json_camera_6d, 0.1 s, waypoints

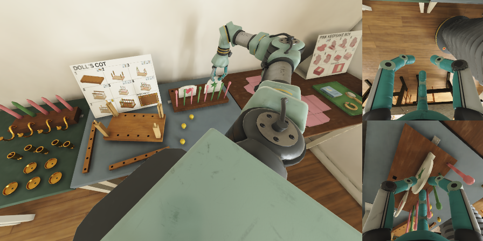R 218 -269 759, 0 59 81, 24 79 -57, 27, tips 0 -22 147, 19 11 146, -19 11 146. L -484 259 161, 0 58 81, 70 -58 42, 38, tips 0 27 147, 23 -14 147, -23 -13 147. Base. Head -46 54. Camera 607, 0 -58 -81
{"right": {"position": [0.218, -0.269, 0.759], "rotation": [0.970, -0.195, 0.143, 0.241, 0.787, -0.568], "gripper": 0.027, "thumb": [0.000, -0.022, 0.147], "index": [0.019, 0.011, 0.146], "middle": [-0.019, 0.011, 0.146]}, "left": {"position": [-0.484, 0.259, 0.161], "rotation": [-0.717, -0.567, 0.405, 0.697, -0.583, 0.419], "gripper": 0.038, "thumb": [0.000, 0.027, 0.147], "index": [0.023, -0.014, 0.147], "middle": [-0.023, -0.013, 0.147]}, "base": [0.000, 0.000, 0.000], "head": [-0.799, 0.948]}

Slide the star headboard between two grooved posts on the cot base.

{"right": {"position": [0.218, -0.267, 0.763], "rotation": [0.970, -0.198, 0.142, 0.244, 0.789, -0.564], "gripper": 0.028, "thumb": [0.000, -0.022, 0.147], "index": [0.018, 0.010, 0.146], "middle": [-0.019, 0.011, 0.147]}, "left": {"position": [-0.484, 0.260, 0.160], "rotation": [-0.717, -0.567, 0.405, 0.697, -0.583, 0.418], "gripper": 0.037, "thumb": [0.000, 0.027, 0.147], "index": [0.023, -0.014, 0.147], "middle": [-0.023, -0.014, 0.147]}, "base": [0.000, 0.000, 0.001], "head": [-0.783, 0.949]}
